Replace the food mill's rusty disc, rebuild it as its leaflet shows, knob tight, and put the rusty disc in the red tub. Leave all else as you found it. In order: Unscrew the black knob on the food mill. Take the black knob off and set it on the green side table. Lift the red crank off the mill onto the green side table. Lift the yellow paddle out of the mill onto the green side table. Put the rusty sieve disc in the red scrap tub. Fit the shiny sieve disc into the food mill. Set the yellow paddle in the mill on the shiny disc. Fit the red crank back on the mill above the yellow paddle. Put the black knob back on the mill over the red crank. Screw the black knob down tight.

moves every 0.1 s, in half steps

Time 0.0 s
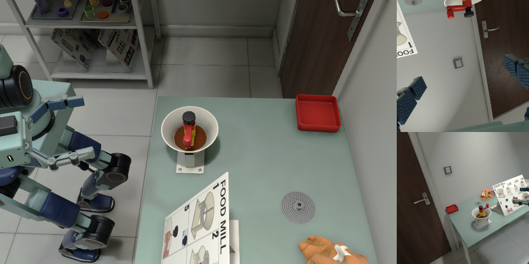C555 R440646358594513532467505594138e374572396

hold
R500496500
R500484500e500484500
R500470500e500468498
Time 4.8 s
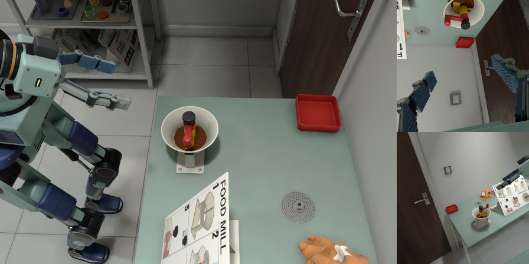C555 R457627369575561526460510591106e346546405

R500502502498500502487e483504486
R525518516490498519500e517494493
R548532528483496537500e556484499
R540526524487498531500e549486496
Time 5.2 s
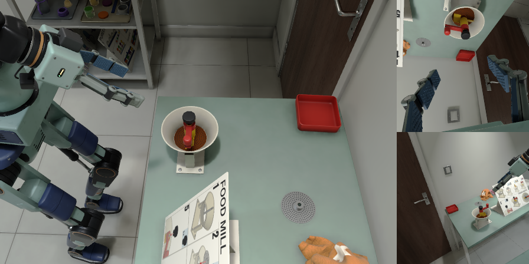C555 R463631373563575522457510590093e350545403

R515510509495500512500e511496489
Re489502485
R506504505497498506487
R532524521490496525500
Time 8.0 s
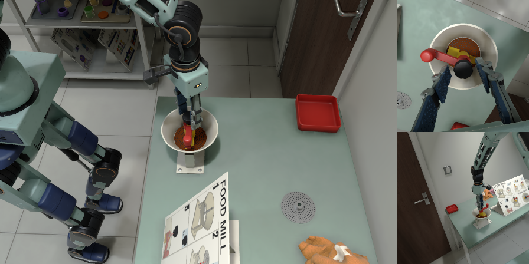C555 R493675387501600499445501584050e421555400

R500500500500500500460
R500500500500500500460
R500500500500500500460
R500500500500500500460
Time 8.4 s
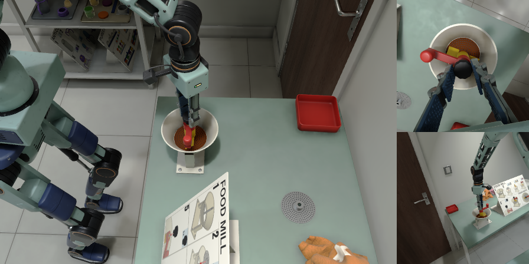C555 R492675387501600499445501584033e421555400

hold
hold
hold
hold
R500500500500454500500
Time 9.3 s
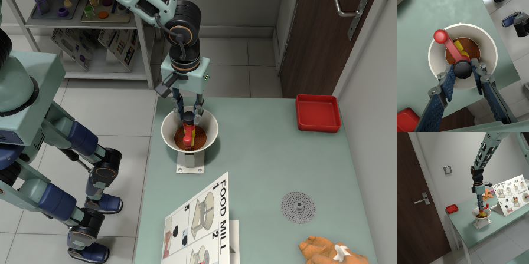C555 R493675387501600499403501524032e420554396

R500500500500394500500
R500500500500392500500e497502470
R500500500500394500500
R500500500500392500500
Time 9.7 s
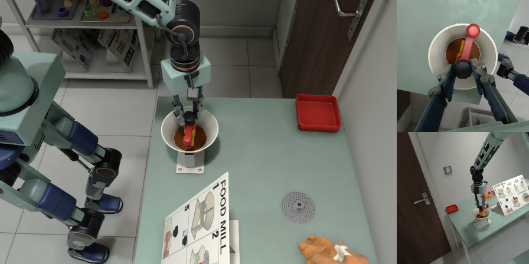C555 R493675387501600499415500447032e419555390

R500500500500392502500
R500498500500394502500
R498498498500394500500
R498498498500392500500
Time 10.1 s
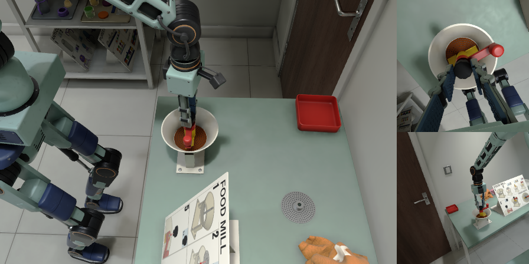C555 R493675387501600499480499402032e419555386

R498498498500392502500
R498498498500394502500
R498498498500394502500e499508466
R498498498500392500500
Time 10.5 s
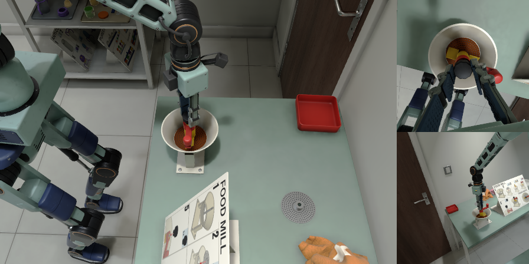C555 R493675387501600499557499418032e419557380

R498498498502392502500
R498498498500392502500
R498498498500394502500
R498498498502392502500
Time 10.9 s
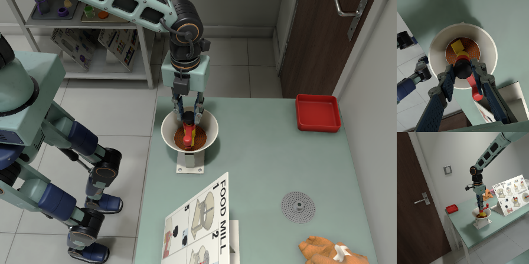C555 R493675387501600499599499485032e418559373

R498498498502392502500
R498498498500394502500
R500498498500392502500e502522460
R500498498500394502500
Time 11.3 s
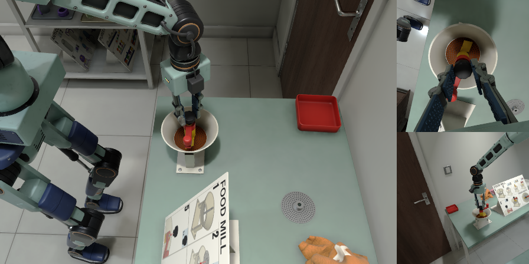C555 R493675387501600499579500561032e418562365

R500498498500398502500
R500498498500436502500
hold
hold
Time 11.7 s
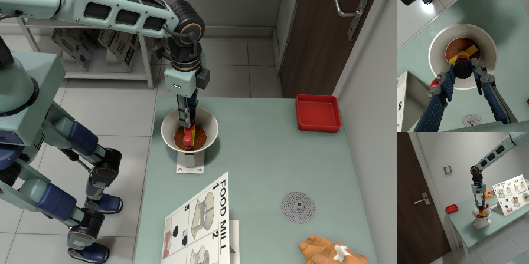C555 R493675387500600500541500591032e419565360

R500498498498500500500
hold
R500498498498502500514
hold
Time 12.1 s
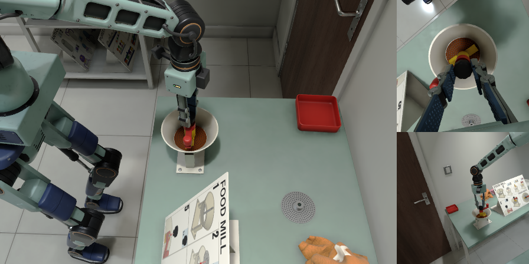C555 R493675387501600499541500591033e418565360

hold
hold
R500502502500508500500
R500502502500546500500
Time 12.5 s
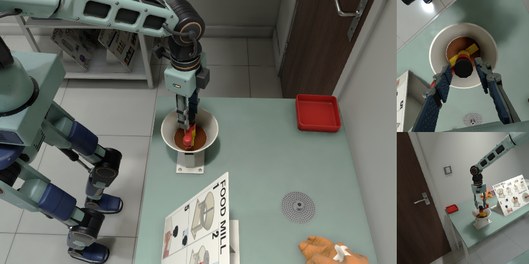C555 R493675387501600499543501590046e418565361

R500502502500588500500
R502500502500608500500
R500500502500610500500
R500500500500610498500e499484532
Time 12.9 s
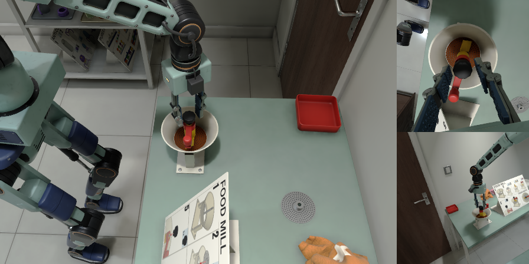C555 R493675387500600499593500538046e419561368

R500500500500610500500
R500500500500610500500
R500500500498612500500
R500498500498612500500
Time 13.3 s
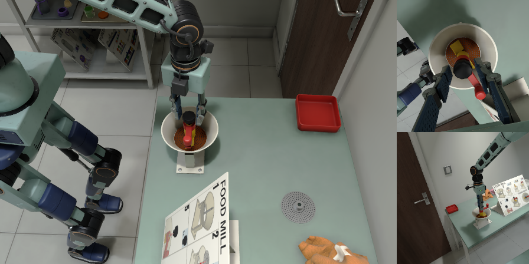C555 R493675387500600499590499456046e419558376

R500498500500608500500
R500500498500608500500
R500500500500610500500
R500500500500610500500
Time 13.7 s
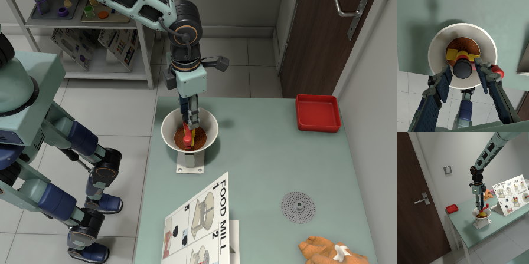C555 R493675387500600499528499404046e419556383

R500500500500610500500e500496520
R500500500498608500500
R500500500500610500500
R500500500500610500500
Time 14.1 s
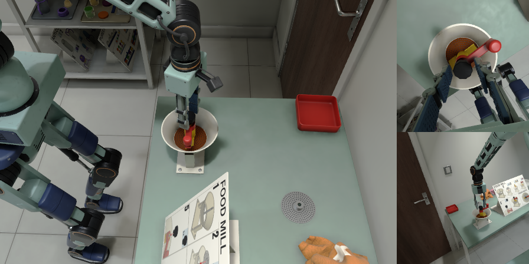C555 R493675387501600500448500415046e419555388

R500500500500610500500
R500500500500610500500
R498500500500610500500
R500500500500610500500
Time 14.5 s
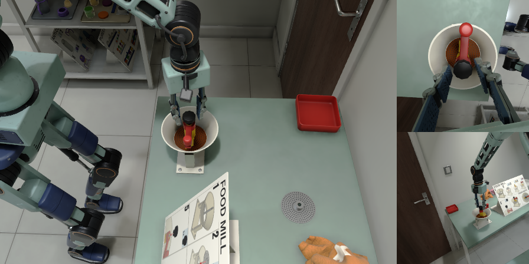C555 R493675387501600500402501482046e420555393

R500498500500610500500
R502498500500610500500
R500500500500602502500
R500500500500564502500
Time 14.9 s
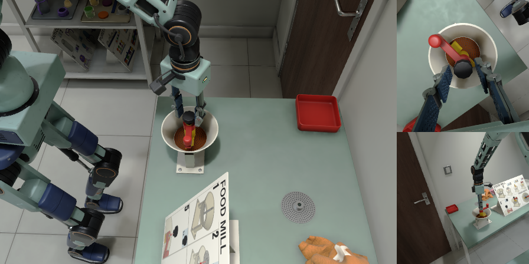C555 R493675387501600500419501559046e420555399

hold
hold
R500500500498500500460
R500502500498500500460
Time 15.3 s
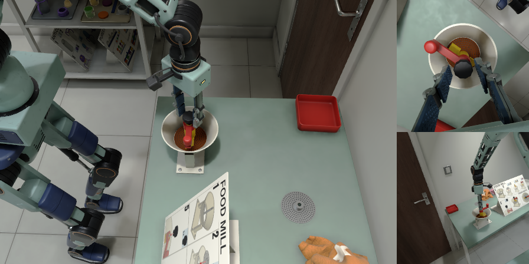C555 R493675387500600499425501567046e420555399

R500500500500500500460
R500500500500500500461
hold
hold
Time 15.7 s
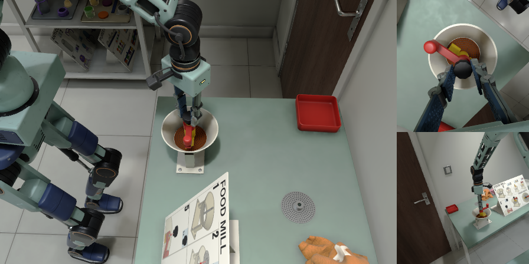C555 R493675387500600499426501567032e420555400

R500500498500492500500e499498490
R500500498500452500500
R500500498500412500500
R500500500500394500500
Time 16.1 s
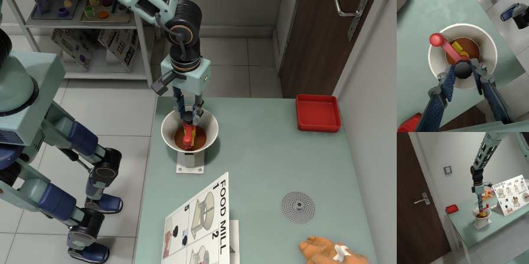C555 R493675387500600499407501538032e420554397

R500500500502388500500
R500500500502390500500
R500500500500390500500
R500500500500390500500
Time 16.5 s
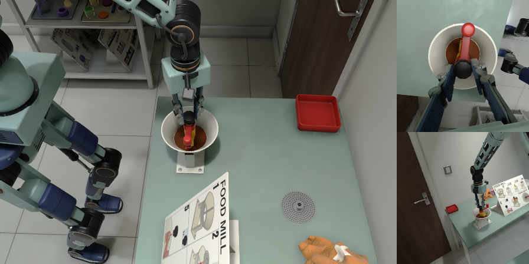C555 R493675387500600499410500457032e420555392

R500500500500388500500
R500500500502390500500e497504470
R500500500502392500500
R500500500500390500500
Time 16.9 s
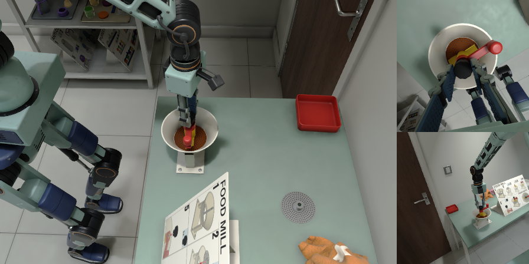C555 R493675387501600499473499404032e419555386

R500500500500392500500
R500500500502388500500
R500500500500390500500
R500500500500390500500e499510464
